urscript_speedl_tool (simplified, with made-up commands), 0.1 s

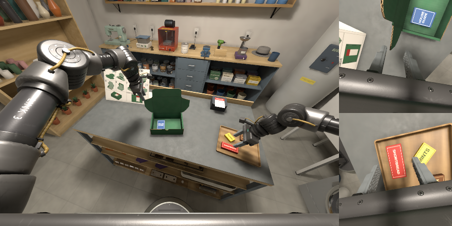R 392 596 337, -32 94 14, 39 0 92, 67. L -171 470 587, 17 98 14, 2 14 -99, 36. Base. Head 0 47. Camera 703, 0 73 68, 100 0 0

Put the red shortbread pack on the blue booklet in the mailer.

right: speedl(in_tool([-0.061, -0.007, 0.162, 0.05, -0.11, 0.01]), a=5)
right: rq_move(108)
left: speedl(in_tool([0.000, 0.000, 0.000, 0.00, 0.00, 0.00]), a=5)
left: rq_move(171)
set_base([0.000, 0.000, 0.00])
set_head([0.00, 0.00])
